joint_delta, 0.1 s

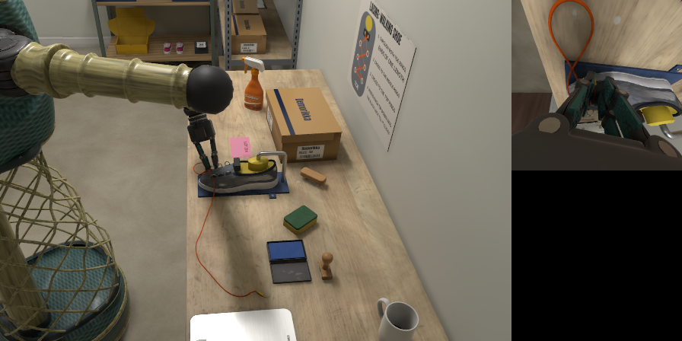R joints 98 58 49 123 -114 -93 -162, 535 -417 60, -10 -56 -82, 79 -54 28, 16. Torso joints 780. Base. Camera -182 -1414 1032, 53 57 -63, 75 -66 4

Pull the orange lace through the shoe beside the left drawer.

R500501499500499501499484
